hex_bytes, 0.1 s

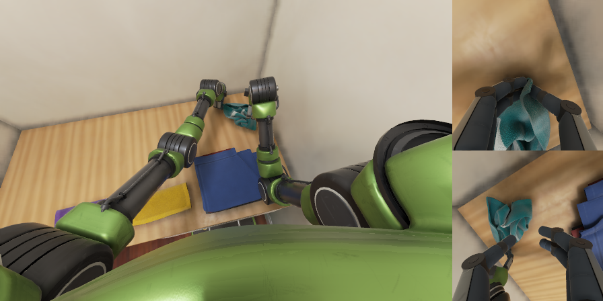R 112 588 488, -4 99 13, -13 13 -98, 36, tips 0 -27 145, 12 26 147, -12 26 147. L -30 739 652, 6 99 13, 38 -14 91, 1, tips 0 8 142, 12 -10 145, -12 -11 145. Base. Head -12 64. Camera 1582, 0 90 44, 100 0 0

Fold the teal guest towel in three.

800800800800800800B63800800800800800800800800800807807803800800800FFF8008178048007F280A8007EB804800800800800800
